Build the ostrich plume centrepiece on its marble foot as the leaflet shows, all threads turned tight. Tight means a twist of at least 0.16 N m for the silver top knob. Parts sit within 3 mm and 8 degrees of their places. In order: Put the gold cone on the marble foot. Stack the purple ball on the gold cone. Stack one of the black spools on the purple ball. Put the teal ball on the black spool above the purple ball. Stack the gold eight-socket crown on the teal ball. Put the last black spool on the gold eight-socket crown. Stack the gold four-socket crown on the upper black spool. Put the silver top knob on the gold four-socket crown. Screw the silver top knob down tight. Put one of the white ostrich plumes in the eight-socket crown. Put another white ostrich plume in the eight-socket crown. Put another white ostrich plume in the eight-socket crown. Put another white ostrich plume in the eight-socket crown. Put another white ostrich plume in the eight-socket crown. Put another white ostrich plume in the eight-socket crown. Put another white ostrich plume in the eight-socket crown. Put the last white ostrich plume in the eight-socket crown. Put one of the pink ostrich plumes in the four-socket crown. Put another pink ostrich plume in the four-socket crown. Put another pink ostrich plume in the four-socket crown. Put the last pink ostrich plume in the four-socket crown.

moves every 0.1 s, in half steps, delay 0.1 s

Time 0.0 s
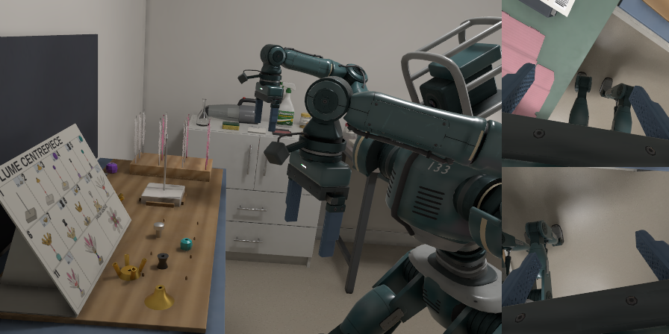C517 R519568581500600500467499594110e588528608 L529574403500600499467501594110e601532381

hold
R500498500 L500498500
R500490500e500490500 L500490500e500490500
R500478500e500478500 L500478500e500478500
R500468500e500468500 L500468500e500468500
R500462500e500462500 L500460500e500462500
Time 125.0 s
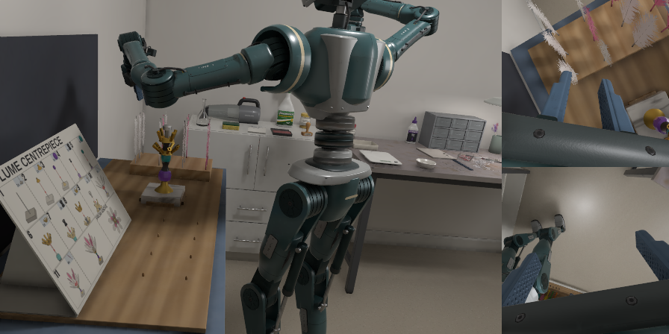C517 R606513710500600501575499566110e657473657 L417567614509587549586518452032e447540524

L473534524497434477500e504532524
L473536524499436479500
L474536523500442480500
L482536515501464487500
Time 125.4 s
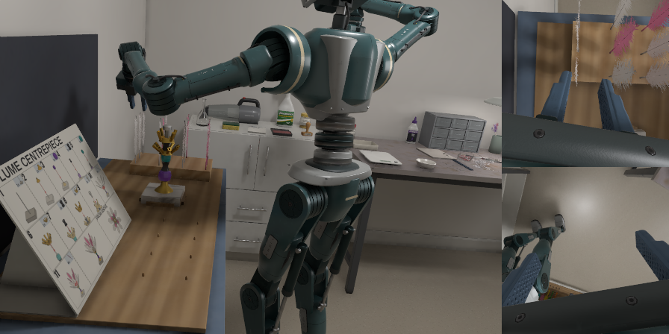C517 R606513710500600501575499566110e657473657 L412573619501586550600504491032e448545528

L489530511501484496500
L494516506
L500504503500500500500
hold
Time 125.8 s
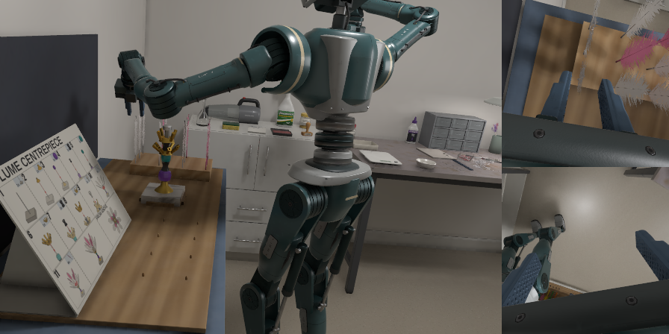C517 R606513710500600501575499566110e657473657 L410578621499586551600500503032e448547530

hold
L500514503
L500532506
L500552508
L499562513
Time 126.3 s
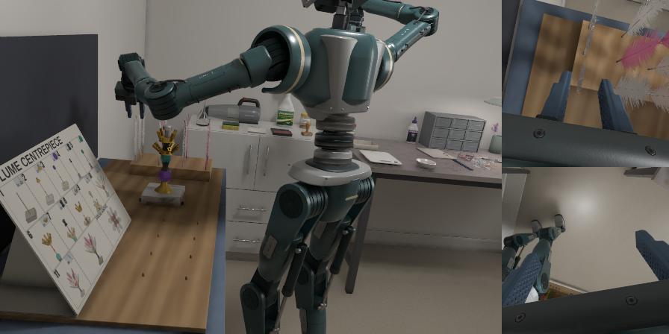C517 R606513710500600501575499566110e657474657 L410582622499586551600500503032e449549530

L500562514
L500554511
L500542508
L500526506
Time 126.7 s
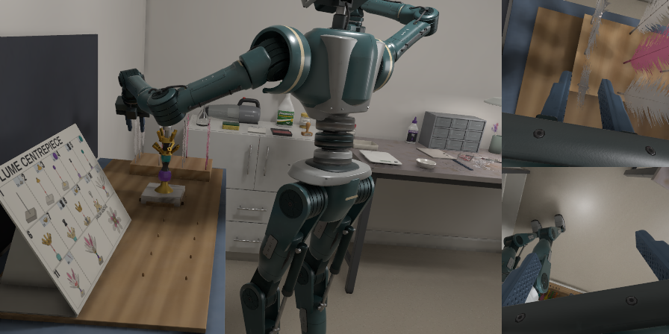C517 R606513710500600501575499566110e657474657 L410596625499586551600500503032e451554534

L499512501
hold
hold
L501500501500500500468
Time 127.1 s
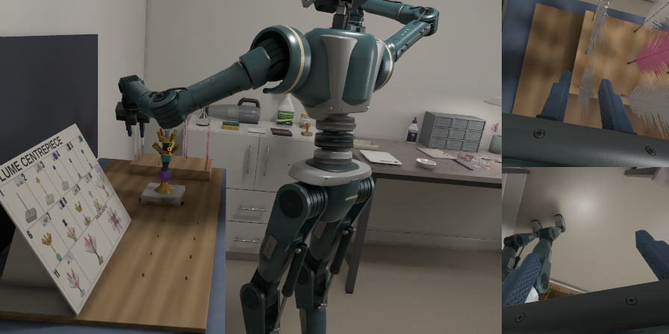C517 R606513710500600501575499566110e657474657 L410598625499586551600500503032e451554534

hold
hold
hold
hold
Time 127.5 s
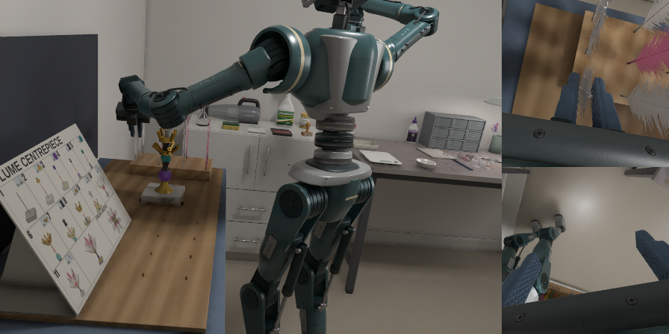C517 R606513710500600501575499566110e657474657 L410598625499586551600500503006e451555534

hold
hold
hold
L499486499
L499472496500498500500
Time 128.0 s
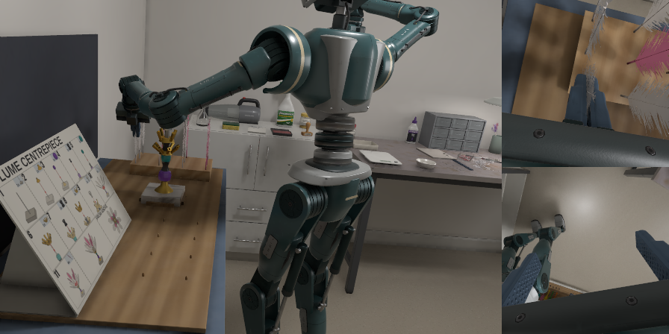C517 R606513710500600501575499566110e657474657 L410598625499586551600500503001e451555534

L500454497
L499442493
L495432466
L493432433501498496500
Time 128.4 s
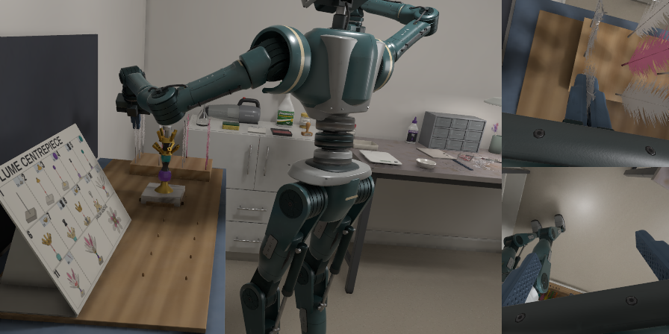C517 R606513710500600501575499566110e657473657 L410587624498586551600500504001e449550530

L491438411507492484500
L489448401511486472500
L489456395514484463500
L491460394514484460500
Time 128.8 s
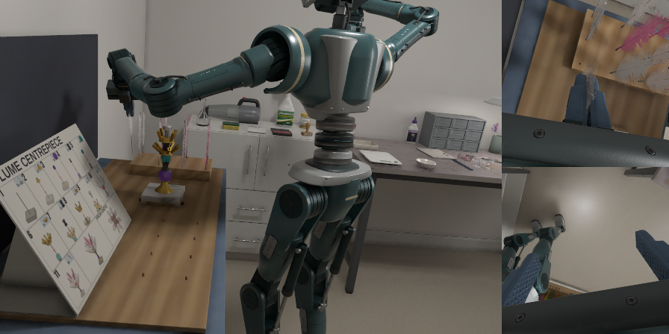C517 R606513710500600501575499566110e657474657 L407574604506583556598485511001e451541513

L491462391513482456500
L493466391512482452500e520466449
L499474391512484449500
L505482391510484448500
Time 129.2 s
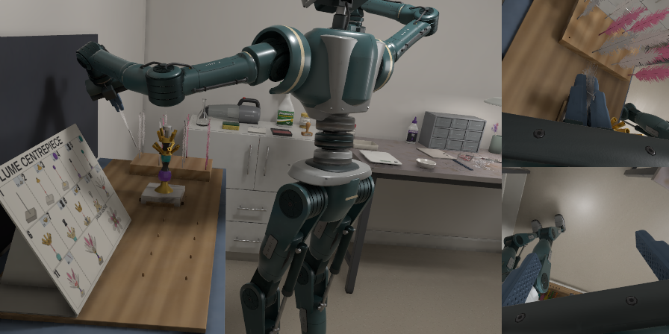C517 R606513710500600501575500566110e657474657 L405567580524571566585452521001e455533501

L510492400506486449500
L517502415504490453500
L521512445502494467500
L519518473500498483500
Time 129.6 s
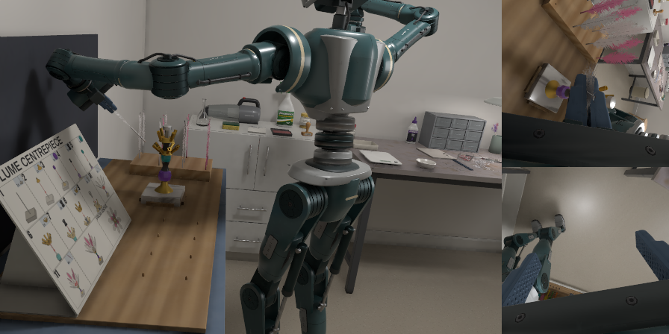C517 R606513710500600501575500566110e657474657 L407565561539558572563427525001e457529498

L513514490
hold
hold
L501500501
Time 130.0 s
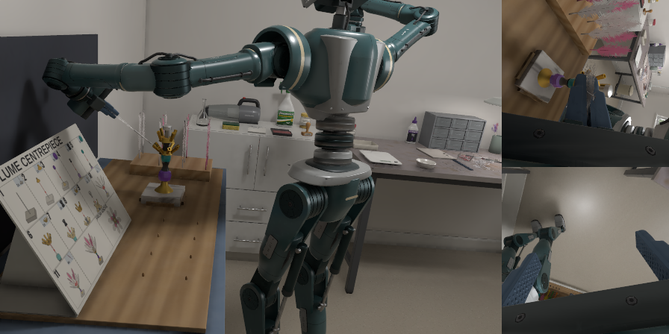C517 R606513710500600501575499566110e657474657 L410568557542554572557422525001e458529496

hold
hold
hold
L501502501
L504504501
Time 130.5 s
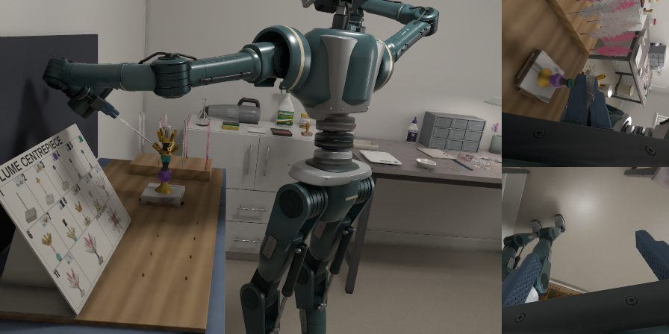C517 R606513710500600501575499566110e657474657 L410568557543555572557422525001e458529496

L506506503
L506506503
L507508504
L507508504
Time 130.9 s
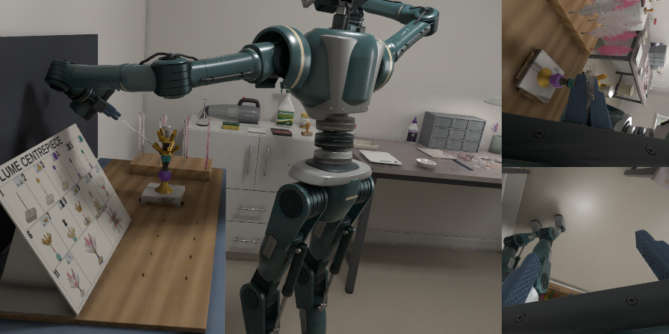C517 R606513710500600501575499566110e657474657 L411569558543555572557422525001e459529495

L508508503
L508508503
L508508503
L508508503
